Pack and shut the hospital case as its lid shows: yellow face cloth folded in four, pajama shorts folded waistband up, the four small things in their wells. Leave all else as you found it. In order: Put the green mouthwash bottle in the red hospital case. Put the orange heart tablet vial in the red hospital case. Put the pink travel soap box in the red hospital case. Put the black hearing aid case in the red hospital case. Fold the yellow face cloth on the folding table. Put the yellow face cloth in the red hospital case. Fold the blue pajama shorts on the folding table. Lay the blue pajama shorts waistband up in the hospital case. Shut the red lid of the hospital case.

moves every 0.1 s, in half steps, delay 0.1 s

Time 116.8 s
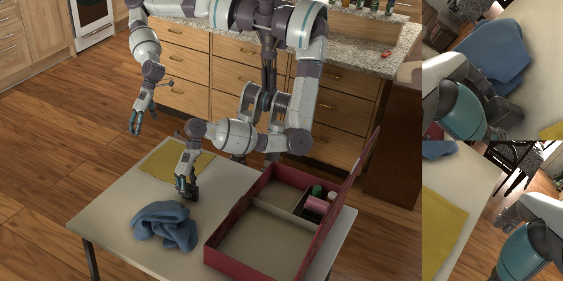C537 R424806687500600500448500415119t521486652i530630654m506630655e408713815 L478824600519598491542500591042t522472654i530410655m506409655e591796643

Lt500494500i500506500m500506500
Lt500494500i500506500m500505500
Li500506500m500506500
Lt500494500i500506500m500506500
Lt500499499i500501499m500506499
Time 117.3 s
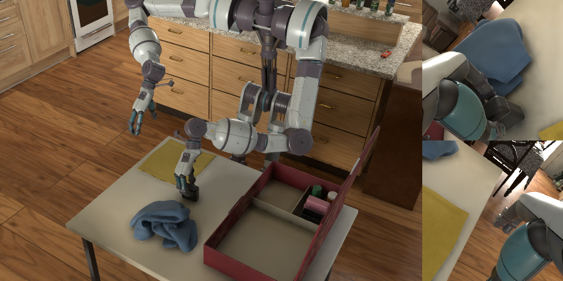C537 R424806687500600500448500415119t521486652i530630654m506630655e408713815 L478824600519598491542500591027t522465654i530418655m506417655e591796643

Lt500493498i500504499m500501499
Lt501487497i500507498m500501499
Lt501483495i500510497m500503498
hold
Lt501485496i499511497m501505498
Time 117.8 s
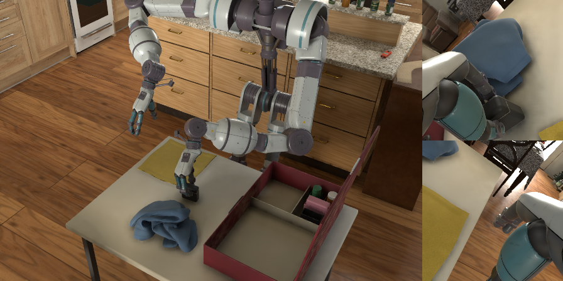C537 R424806687500600500448500415119t521486652i530630654m506630655e408713815 L478824600519598491542500591025t521463653i530418654m505417654e591796643

hold
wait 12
L500498500
L500494500
L500488500
L500484500
